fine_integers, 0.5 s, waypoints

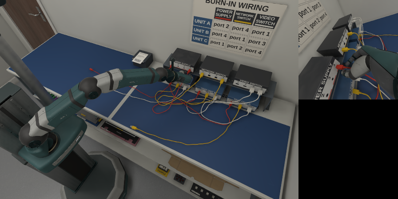R 497 737 1017, -16 86 -49, 94 -1 -33, 8, tips 15 30 124, 15 63 125, 6 43 72. Base. Camera 775 -38 1819, -38 49 -78, 86 50 -10
49693,73727,101667,-16592,-13538,-5972,772,1500,3036,12390,1539,6346,12537,629,4272,7212,0,0,0

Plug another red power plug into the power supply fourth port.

49626,73664,101817,-16609,-13541,-5978,0,1517,3679,12403,1671,5284,12565,628,4326,7343,-2,0,5
